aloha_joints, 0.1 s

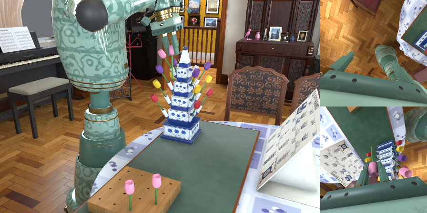R joints 81 64 -67 128 119 -116 39, 404 -269 413, 27 2 -96, -85 48 -22, 24. L joints 97 76 -83 125 -125 122 -172, 346 340 422, 0 0 -100, 1 -100 0, 110. Torso joints 441. Base. Camera 506 -1281 568, -14 93 -34, 99 15 1
[1.700, 1.332, -1.446, 2.189, -2.177, 2.137, -3.004, 1.00, 1.407, 1.124, -1.165, 2.242, 2.072, -2.021, 0.675, 0.22, 0.441, 0.000, 0.000, 0.000]

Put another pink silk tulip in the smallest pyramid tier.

[1.699, 1.333, -1.446, 2.188, -2.176, 2.136, -3.004, 1.00, 1.567, 0.957, -1.244, 2.254, 2.225, -2.162, 0.812, 0.18, 0.442, 0.000, 0.000, 0.000]
